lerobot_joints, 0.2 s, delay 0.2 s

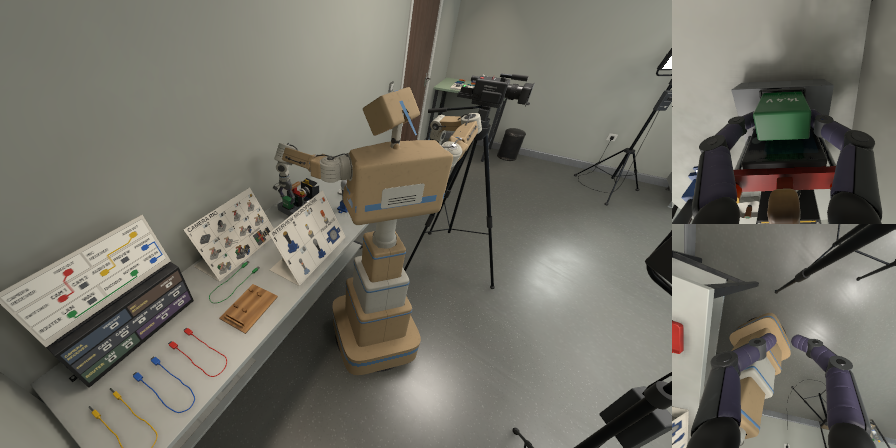R joints 110 53 -124 89 -72 12 -119, 399 -439 1056, 0 0 -100, -46 -89 0, 17, tips 0 -17 146, 0 16 146. L joints 88 39 -124 56 -58 17 -31, 454 453 948, 1 -1 -100, 80 60 0, 51, tips 0 33 145, 0 -35 146. Torso joints 651. Base. Camera -1146 547 2033, 76 -19 -63, -24 -97 0
{"right_j1.pos": 110.1, "right_j2.pos": 53.2, "right_j3.pos": -124.4, "right_j4.pos": 89.2, "right_j5.pos": -71.9, "right_j6.pos": 11.9, "right_j7.pos": -118.6, "right_grip.pos": 13, "right_thumb_x.pos": 0.0, "right_thumb_y.pos": -17.1, "right_thumb_z.pos": 146.2, "right_index_x.pos": 0.0, "right_index_y.pos": 16.4, "right_index_z.pos": 146.3, "left_j1.pos": 88.3, "left_j2.pos": 39.4, "left_j3.pos": -124.2, "left_j4.pos": 56.5, "left_j5.pos": -57.7, "left_j6.pos": 17.5, "left_j7.pos": -30.7, "left_grip.pos": 40, "left_thumb_x.pos": 0.0, "left_thumb_y.pos": 32.6, "left_thumb_z.pos": 145.0, "left_index_x.pos": 0.0, "left_index_y.pos": -34.7, "left_index_z.pos": 146.0, "t1.pos": 651.5, "forward.pos": 0.0, "left.pos": 0.0, "turn_left.pos": 0.0}

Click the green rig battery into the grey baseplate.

{"right_j1.pos": 110.3, "right_j2.pos": 53.5, "right_j3.pos": -124.4, "right_j4.pos": 89.5, "right_j5.pos": -71.9, "right_j6.pos": 11.8, "right_j7.pos": -118.5, "right_grip.pos": 13, "right_thumb_x.pos": 0.0, "right_thumb_y.pos": -16.5, "right_thumb_z.pos": 146.3, "right_index_x.pos": 0.0, "right_index_y.pos": 16.4, "right_index_z.pos": 146.3, "left_j1.pos": 88.7, "left_j2.pos": 39.9, "left_j3.pos": -124.0, "left_j4.pos": 57.3, "left_j5.pos": -57.9, "left_j6.pos": 17.1, "left_j7.pos": -30.5, "left_grip.pos": 40, "left_thumb_x.pos": 0.0, "left_thumb_y.pos": 34.9, "left_thumb_z.pos": 145.1, "left_index_x.pos": 0.0, "left_index_y.pos": -36.9, "left_index_z.pos": 146.2, "t1.pos": 651.6, "forward.pos": 0.0, "left.pos": 0.0, "turn_left.pos": 0.0}
